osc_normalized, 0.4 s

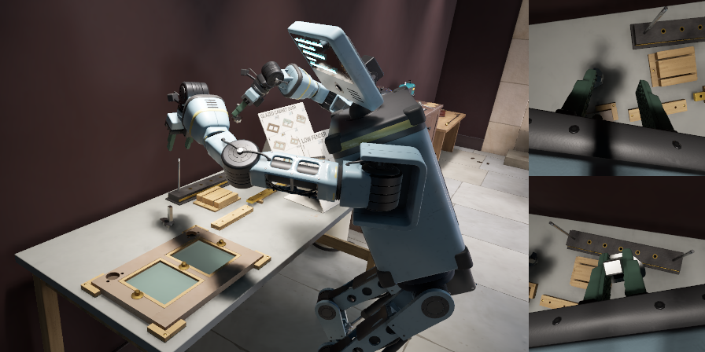R 575 -365 328, 63 -1 -78, -1 -100 1, 15. L 674 -26 279, 34 -30 -89, -69 -72 -2, 50. Base. Camera 176 1207 707, 16 -92 -37, -98 -20 8

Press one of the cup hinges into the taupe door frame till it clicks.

[0.000, 0.000, 0.000, 0.000, 0.000, 0.000, 1.00, 0.000, 0.000, 0.000, 0.000, 0.000, 0.000, 0.08, 0.041, 0.161, 0.033]
